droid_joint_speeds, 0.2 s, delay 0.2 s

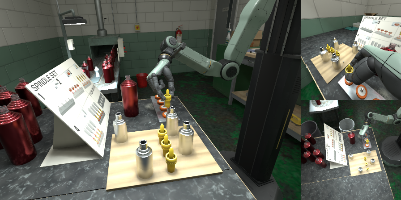R joints 10 14 107 41 -92 -1, 602 95 117, -15 54 -83, 97 26 0, 12, tips 19 34 148, 21 76 150, 8 54 76, -14 51 67. Torso joints 736. Base. Camera 849 704 391, -25 -88 -41, -96 29 -4

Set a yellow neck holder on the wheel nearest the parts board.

[0.00, -0.03, -0.04, 0.00, 0.05, -0.05, 1.00, 0.000, 0.000, 0.000, 0.000, 0.000, 0.000, 0.000, 0.000, 0.000, 0.000, 0.000, 0.000, 0.000, 0.000, 0.000, 0.00]
